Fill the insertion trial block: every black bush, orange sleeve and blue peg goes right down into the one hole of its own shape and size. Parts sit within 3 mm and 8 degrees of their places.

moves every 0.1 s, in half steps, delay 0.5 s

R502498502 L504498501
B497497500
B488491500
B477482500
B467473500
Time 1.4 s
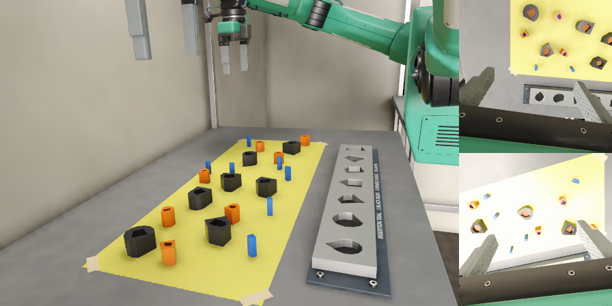C517 R504514502500600500544500590110e575473561 L478500381501600500544500590110e543455315

B458466500
B454463500
R502500500 B454462499
B456464500
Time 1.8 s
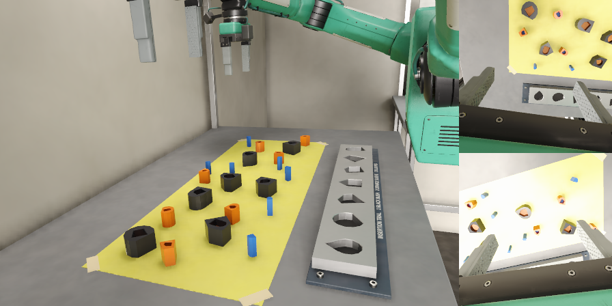C517 R506514502501600500544499590110e577473562 L480501381502600500544499590110e546455315

B461469500
L498500498 B469475500
B480484499
B491493500
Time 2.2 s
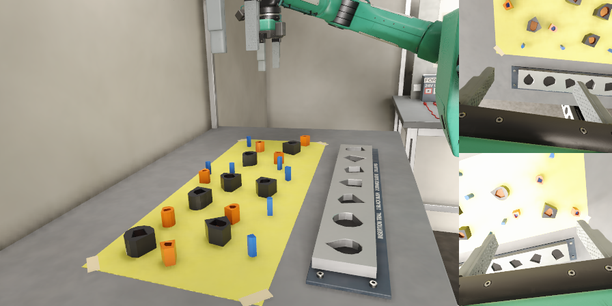C517 R528513508500600500544500590110e598473567 L502500386501600500544500590110e567455320

hold
hold
hold
hold
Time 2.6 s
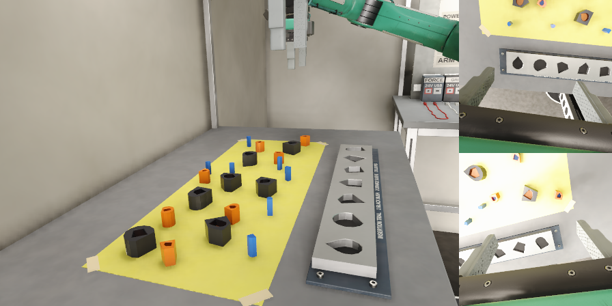C517 R551513513500600500544500590110e618473571 L524500391501600500544500590110e587455325

hold
hold
hold
hold
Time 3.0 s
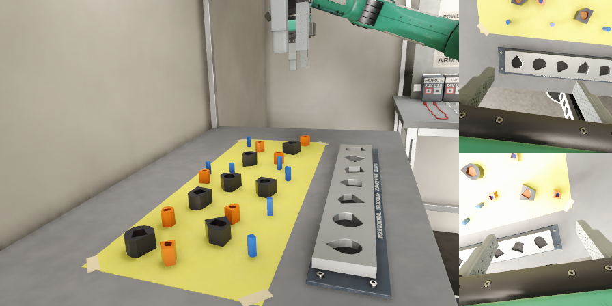C517 R550514513501600500544500590110e621474572 L524501392501600500544500590110e589455326

hold
hold
R522498521 L483524517
R540498542 L457554532500502500460
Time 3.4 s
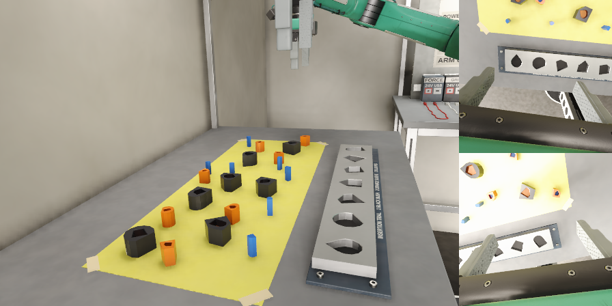C517 R551513513500600500544500590110e621473572 L525500392501600500544500590110e590455326

R558500567 L439576547500504500460
R573500581 L430586555500504502460
R582498587e585510567 L428592555500504502480
R586496587e590510564 L426594553500504502500
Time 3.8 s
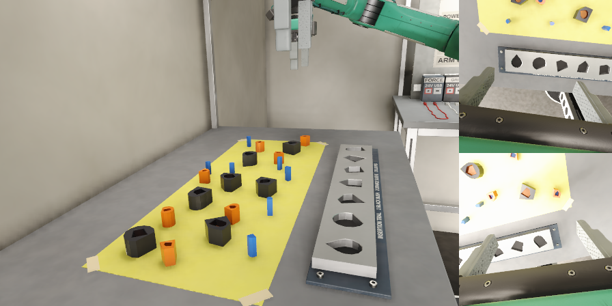C517 R551514513500600500544500590110e621473572 L525500392501600500544500590110e590455326

R584496585e591516557 L426592553500504502500
R582496585e592518551 L426596553500504502500
R582498589 L426600553500504502500
R582498589 L428600551501504504500
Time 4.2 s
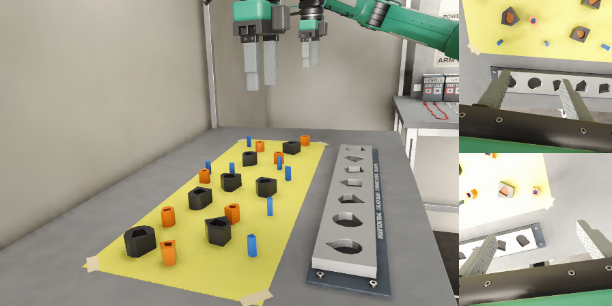C517 R562514525500600500544500590110e633475584 L513515400501600500546500589068e579454335

R584500587 L435602548
R582498585 L444598542502502502500
R576498578e589524519 L462584529502502502500
R569498571e581520512 L478568516500502502500
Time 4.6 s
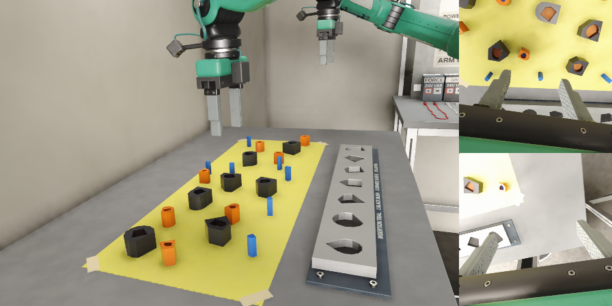C517 R581514546500600500544500590110e653478597 L495538412502600499549500587066e563457351

R554498554 L491536506
R539498536
R519498517 L500498500
hold
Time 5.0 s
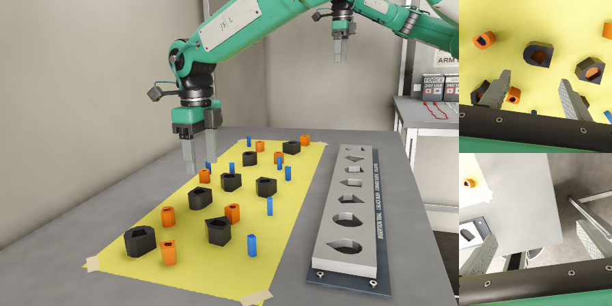C517 R598514564500600500544500590110e675485605 L482559422502600499550500586066e550467366

hold
R500498498
hold
hold
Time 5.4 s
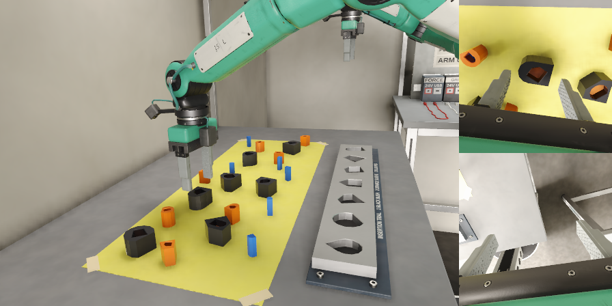C517 R608514575500600500544500590110e690489607 L480566423501600499551500586066e546472370

R504498497 L504496497
R504496497 L504496497
L504496497
hold
hold
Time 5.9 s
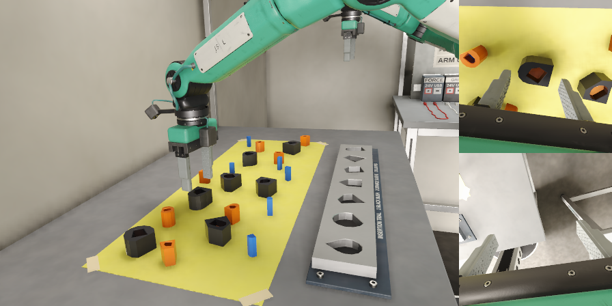C517 R608514575500600500544500590110e690489607 L480566423501600499551500586066e546472370

hold
L500520498
L496538499
L498540498
L500526500
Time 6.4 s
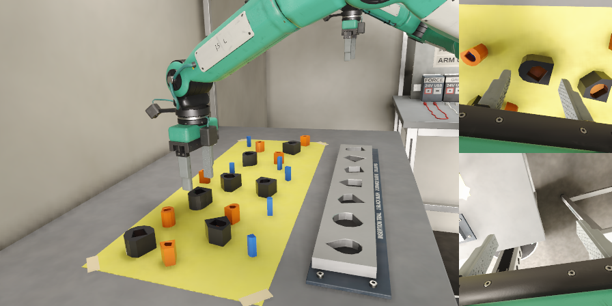C517 R609513575500600500544500590110e690489607 L480566423501600499551500586066e546472370

L502514500
L502506500500500500460
L502502500500500500460
L502500498500500500460
